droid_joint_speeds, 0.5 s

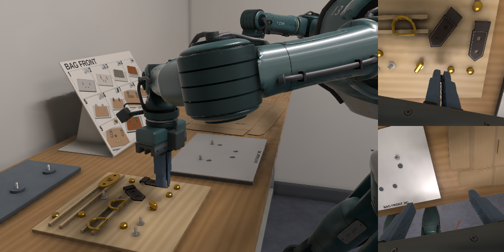R joints 92 72 -85 132 -85 95 -120, 331 -270 166, 0 0 -100, 0 -100 0, 92. L joints 82 48 -94 106 81 -82 44, 441 201 56, 0 0 -100, -26 -97 -1, 4. Torso joints 367. Base. Camera 186 831 371, 29 -92 -28, -95 -30 -1

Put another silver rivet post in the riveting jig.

[0.00, 0.00, 0.00, 0.00, -0.01, 0.00, 0.00, 0.16, 0.04, -0.60, 0.01, -0.11, 0.02, -0.08, 0.63, 1.00, 0.002, 0.000, 0.000, 0.000]
